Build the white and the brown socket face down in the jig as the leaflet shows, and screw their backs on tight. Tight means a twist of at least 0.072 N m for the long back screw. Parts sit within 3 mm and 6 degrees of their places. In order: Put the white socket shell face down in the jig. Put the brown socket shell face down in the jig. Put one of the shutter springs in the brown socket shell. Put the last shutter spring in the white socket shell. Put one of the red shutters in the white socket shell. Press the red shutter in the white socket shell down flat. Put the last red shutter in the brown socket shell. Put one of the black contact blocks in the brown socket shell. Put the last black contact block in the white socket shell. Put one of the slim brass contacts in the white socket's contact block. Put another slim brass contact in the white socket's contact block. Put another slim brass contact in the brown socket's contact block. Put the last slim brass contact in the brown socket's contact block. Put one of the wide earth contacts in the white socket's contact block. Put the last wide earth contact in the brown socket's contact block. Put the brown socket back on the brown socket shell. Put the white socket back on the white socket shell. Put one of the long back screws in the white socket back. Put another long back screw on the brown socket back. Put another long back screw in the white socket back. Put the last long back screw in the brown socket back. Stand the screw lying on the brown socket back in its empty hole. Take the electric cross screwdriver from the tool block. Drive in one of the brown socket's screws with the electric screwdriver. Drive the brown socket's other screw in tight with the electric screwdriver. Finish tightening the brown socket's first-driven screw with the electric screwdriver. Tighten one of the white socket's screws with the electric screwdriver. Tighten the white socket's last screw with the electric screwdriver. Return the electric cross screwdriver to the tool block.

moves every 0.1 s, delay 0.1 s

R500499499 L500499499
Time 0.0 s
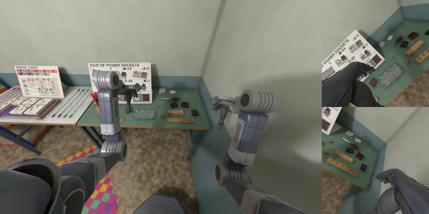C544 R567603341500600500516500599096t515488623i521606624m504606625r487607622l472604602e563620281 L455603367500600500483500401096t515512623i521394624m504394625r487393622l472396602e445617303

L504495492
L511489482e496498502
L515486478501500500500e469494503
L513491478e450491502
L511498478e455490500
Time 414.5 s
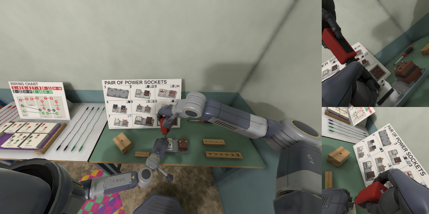C544 R501613338501600503431498573036t516520624i524571625m506571625r490543556l478542551e593573295 L505658332529574560468567433000t521456580i517450625m506456574r490460566l478462560e405624265

hold
hold
R500505499
hold
R499504499
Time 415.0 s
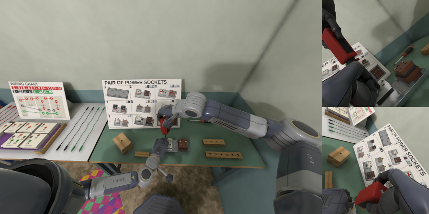C544 R501613338501600503431498573036t516520624i524571625m506571625r490543556l478542551e593574295 L505658332529574560468567433000t521456580i517450625m506456574r490460566l478462560e406624265

hold
hold
hold
hold
hold
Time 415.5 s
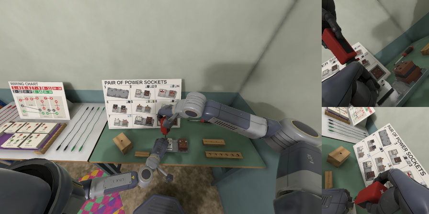C544 R501613338501600503431498573036t516520624i524571625m506571625r490543556l478542551e593574295 L505658332529574560468567433000t521456580i517450625m506456574r490460566l478462560e406624265

hold
hold
hold
hold
hold
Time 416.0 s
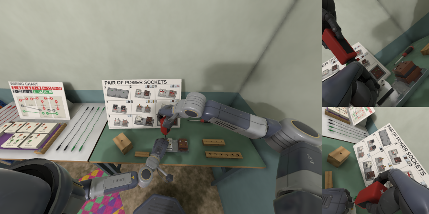C544 R501613338501600503431498573036t516520624i524571625m506571625r490543556l478542551e593574295 L505658332529574560468567433000t521456580i517450625m506456574r490460566l478462560e405624265

hold
hold
hold
hold
hold
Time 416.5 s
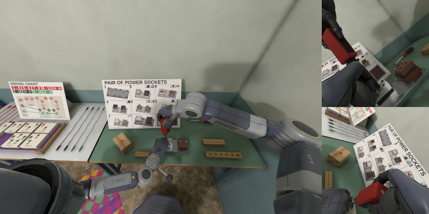C544 R501613338501600503431498572036t513520624i524570625m506572625r490543556l478542551e593574295 L505658332529574560468567433000t521456580i517450625m506456574r490460566l478462560e405624265

hold
R499500499t510533490 L499502500
R499498499 L499503500
R499498499500500500500t512534489
R499497499500498500500
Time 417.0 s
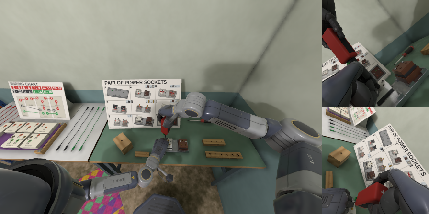C544 R501613338501600503431498572036t511520624i524569625m507572625r490543556l478542551e593574295 L505658332529574560468567433000t521456580i517450625m506456574r490460566l478462560e405624265

R499497499500496500500
R499497499500493500500
R498497499500492500500
R498497499501492500500
R499496499
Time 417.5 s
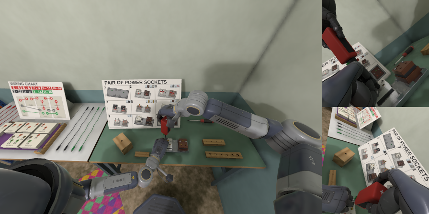C544 R501613338500600503423498564036t516520624i524570625m506571625r490543556l478542551e594574294 L505658332529574560468567433000t521456580i517450625m506456574r490460566l478462560e405624265

R499495499500499500500
R499493499
R498492499e501493501
R498491499
R499494499t503534489i497483495m499485495
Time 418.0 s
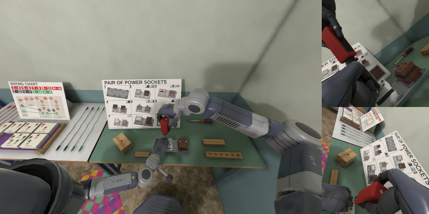C544 R501611338500600504421498561036t519520624i524571625m506570625r490543556l478542551e594573294 L505658332529574560468567433000t521456580i517449625m506456574r490460566l478462560e405624265

R499497499
hold
Rt500534489i499483495m500486495
hold
hold
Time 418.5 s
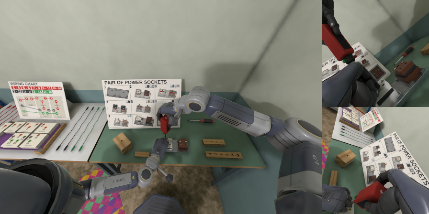C544 R501609338500600503421498561035t520520624i522571625m505570625r490543556l478542551e594572294 L505658332529574560468567433000t521456580i517449625m506456574r490460566l478462560e405624265

Li500498500
Rt499534489 L498498499
L497491497
L493486494497500502500
L488486488492500504500i500499500
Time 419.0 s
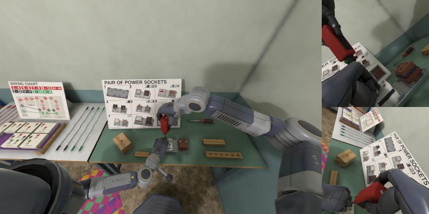C544 R501610337500600503421498561036t518520624i523571625m505570625r490543556l478542551e594572294 L505656331529575560468567433000t521456580i517451625m506456574r490460566l478462560e405623265

R498494499 L485488484487500506500i500501500
R499488499 L483489482485500508500i500499501
R495480499t499534489 L483490482484501508500i500499500
R489471499 L483490481484501508500
R476470498e482480515 L483490481484500508500e496495505
